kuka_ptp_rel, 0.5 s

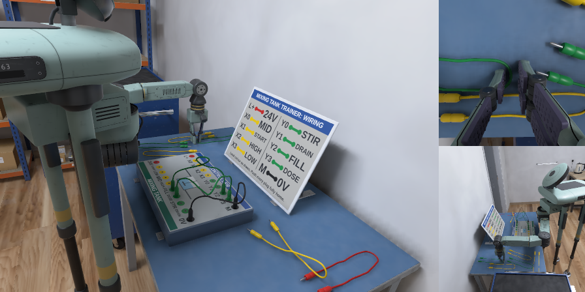R joints -69 95 89 89 85 92 90, 735 226 18, -1 0 -100, -94 35 1, 17. Torso joints 581. Base. Camera -87 -657 560, 67 60 -43, 69 -72 6

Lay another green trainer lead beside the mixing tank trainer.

PTP_REL {A1 -0.05, A2 0.03, A3 -0.04, A4 0.06, A5 -0.02, A6 0.01, A7 -0.02}
GRIP(0.0)
